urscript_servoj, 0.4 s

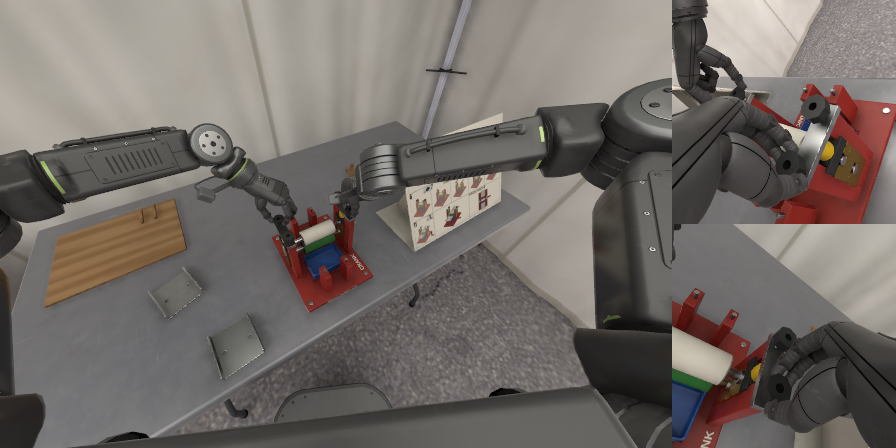R joints 109 36 -116 118 59 -61 83, 507 -77 931, -2 0 -100, 98 18 -2, 18, tips 10 24 104, 19 55 105, 5 54 104, -8 34 49, -18 33 44. L joints 98 42 -105 96 125 -57 -57, 492 93 931, 0 2 -100, 14 99 2, 18, tips 14 -24 104, 20 -54 105, 5 -55 105, -8 -34 49, -18 -33 44. Torso joints 667. Base. Camera 130 -8 1333, 64 -6 -77, -9 -100 0
servoj([1.9066, 0.6269, -2.0166, 2.0521, 1.0383, -1.0598, 1.4497]) # right
rq_move(199) # right
set_thumb([0.010, 0.024, 0.104]) # right
set_index([0.019, 0.055, 0.105]) # right
set_middle([0.005, 0.054, 0.104]) # right
set_ring([-0.008, 0.034, 0.049]) # right
set_little([-0.018, 0.033, 0.044]) # right
servoj([1.7178, 0.7329, -1.8271, 1.6681, 2.1826, -0.9982, -0.9905]) # left
rq_move(198) # left
set_thumb([0.014, -0.024, 0.104]) # left
set_index([0.020, -0.054, 0.105]) # left
set_middle([0.005, -0.055, 0.105]) # left
set_ring([-0.008, -0.034, 0.049]) # left
set_little([-0.018, -0.033, 0.044]) # left
set_torso([0.667])
set_base([0.000, 0.000, 0.0000])

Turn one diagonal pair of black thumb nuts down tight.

servoj([2.0297, 0.3772, -2.1393, 1.9756, 1.2008, -1.3118, 2.0637]) # right
set_index([0.020, 0.057, 0.106]) # right
set_middle([0.004, 0.055, 0.105]) # right
set_ring([-0.007, 0.034, 0.049]) # right
set_little([-0.017, 0.033, 0.044]) # right
servoj([1.6929, 0.5508, -1.8191, 1.4004, 2.3592, -1.3822, -1.5898]) # left
rq_move(197) # left
set_thumb([0.014, -0.023, 0.104]) # left
set_index([0.020, -0.055, 0.105]) # left
set_middle([0.004, -0.056, 0.105]) # left
set_ring([-0.008, -0.034, 0.050]) # left
set_little([-0.018, -0.034, 0.044]) # left
set_torso([0.666])
set_base([0.000, 0.000, 0.0001])
